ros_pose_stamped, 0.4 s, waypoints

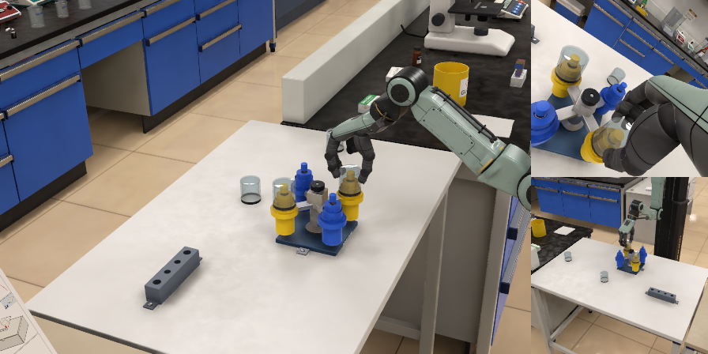R 474 125 976, 0 0 -100, 99 17 0, 43, tips 20 23 148, 31 86 150, 8 86 150, -13 51 67. Base. Camera -545 1249 1755, 68 -58 -46, -66 -75 -3
pose: {position: {x: 0.4737, y: 0.1251, z: 0.9760}, orientation: {x: 0.643, y: 0.766, z: 0.000, w: 0.000}}
gripper: {position: 0.0431}
thumb: {thumb_x: 0.0197, thumb_y: 0.0235, thumb_z: 0.1484}
index: {index_x: 0.0313, index_y: 0.0857, index_z: 0.1499}
middle: {middle_x: 0.0078, middle_y: 0.0856, middle_z: 0.1498}
ring: {ring_x: -0.0133, ring_y: 0.0511, ring_z: 0.0670}
base: {forward: 0.0000, left: 0.0000, turn_left: 0.000}

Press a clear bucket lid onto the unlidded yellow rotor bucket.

pose: {position: {x: 0.4734, y: 0.1249, z: 0.9794}, orientation: {x: 0.643, y: 0.766, z: -0.001, w: 0.000}}
gripper: {position: 0.0448}
thumb: {thumb_x: 0.0196, thumb_y: 0.0225, thumb_z: 0.1484}
index: {index_x: 0.0312, index_y: 0.0868, index_z: 0.1499}
middle: {middle_x: 0.0078, middle_y: 0.0867, middle_z: 0.1498}
ring: {ring_x: -0.0133, ring_y: 0.0512, ring_z: 0.0669}
